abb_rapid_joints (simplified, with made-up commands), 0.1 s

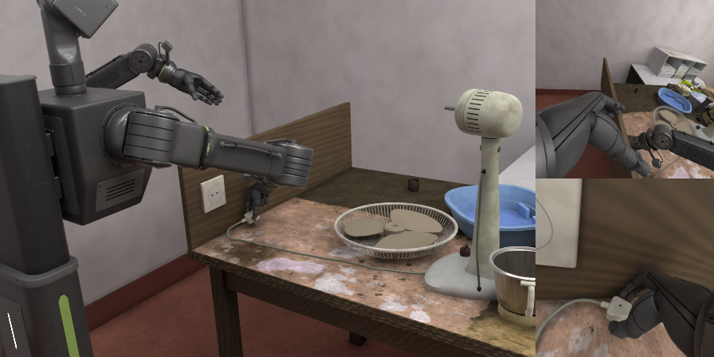R joints 67 25 -88 72 97 -43 -14, 552 -5 39, -23 15 -96, 58 82 -1, 40, tips 13 13 104, 20 65 105, 5 66 105, -8 34 55, -18 33 50. L joints 77 54 -55 115 84 -61 84, 515 87 375, -9 -79 -60, -98 -2 17, 81, tips 13 10 103, 18 -89 104, 3 -89 105, -11 -90 102, -24 -88 86. Torso joints 638. Camera -593 -1039 646, 73 61 -31, 62 -78 -7
T_ROB_R: MoveAbsJ [67.2,24.5,-88.4,71.6,97.1,-42.5,-13.8], v10, fine, tool0;
T_ROB_R: g_MoveTo 40.2;
T_ROB_R: Set_thumb [12.9,13.0,104.3];
T_ROB_R: Set_index [19.6,65.2,105.2];
T_ROB_R: Set_middle [5.1,66.3,105.4];
T_ROB_R: Set_ring [-8.2,33.8,55.5];
T_ROB_R: Set_little [-17.6,33.1,49.8];
T_ROB_L: MoveAbsJ [76.6,53.6,-55.5,114.8,83.9,-61.2,83.6], v10, fine, tool0;
T_ROB_L: g_MoveTo 80.6;
T_ROB_L: Set_thumb [12.6,10.3,103.3];
T_ROB_L: Set_index [17.8,-89.0,104.3];
T_ROB_L: Set_middle [3.3,-89.5,105.3];
T_ROB_L: Set_ring [-10.6,-90.1,102.1];
T_ROB_L: Set_little [-23.7,-87.9,85.8];
Set_torso [638.3];

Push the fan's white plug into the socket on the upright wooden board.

T_ROB_R: MoveAbsJ [66.8,24.0,-88.5,71.0,96.9,-42.2,-14.0], v40, fine, tool0;
T_ROB_R: g_MoveTo 32.5;
T_ROB_R: Set_thumb [12.9,17.0,104.3];
T_ROB_R: Set_index [19.6,60.2,105.3];
T_ROB_R: Set_middle [5.1,61.3,105.4];
T_ROB_R: Set_ring [-8.6,33.9,55.1];
T_ROB_R: Set_little [-18.1,32.2,49.8];
